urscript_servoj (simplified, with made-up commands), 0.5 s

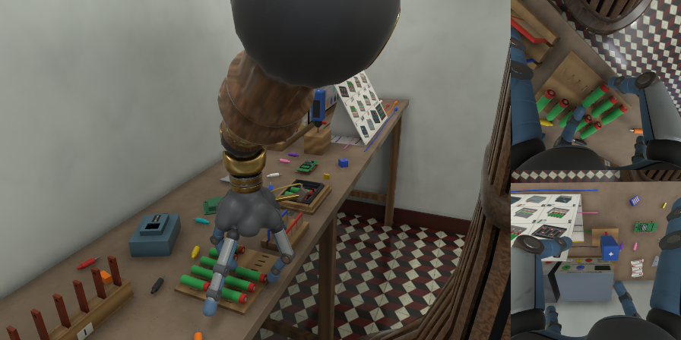R joints 91 63 -103 105 60 -85 -26, 517 -542 281, 0 0 -100, 71 71 0, 121, tips 0 -70 179, 146 0 158, 0 70 179, -146 0 158. L joints 85 49 -141 105 30 -66 54, 368 271 33, 0 0 -100, -100 0 0, 69, tips 0 45 179, 146 0 158, 0 -44 179, -146 0 157. Torso joints 634. Base. Camera 35 820 513, 46 -80 -39, -88 -47 -5
right: servoj([1.5871, 1.1009, -1.8058, 1.8294, 1.0536, -1.4847, -0.4625])
right: rq_move(97)
right: set_thumb([0.000, -0.070, 0.179])
right: set_index([0.146, 0.000, 0.158])
right: set_middle([0.000, 0.070, 0.179])
right: set_ring([-0.146, 0.000, 0.158])
left: servoj([1.4875, 0.8519, -2.4680, 1.8333, 0.5318, -1.1601, 0.9426])
left: rq_move(165)
left: set_thumb([0.000, 0.045, 0.179])
left: set_index([0.146, 0.000, 0.158])
left: set_middle([0.000, -0.044, 0.179])
left: set_ring([-0.146, 0.000, 0.157])
set_torso([0.634])
set_base([0.000, 0.000, 0.0000])

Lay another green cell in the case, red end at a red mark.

right: set_middle([0.000, 0.071, 0.179])
left: servoj([1.4877, 0.8505, -2.4690, 1.8321, 0.5311, -1.1590, 0.9431])
left: rq_move(176)
left: set_thumb([0.000, 0.041, 0.179])
left: set_index([0.145, 0.000, 0.158])
left: set_middle([0.000, -0.039, 0.179])
set_base([0.000, 0.000, -0.0002])
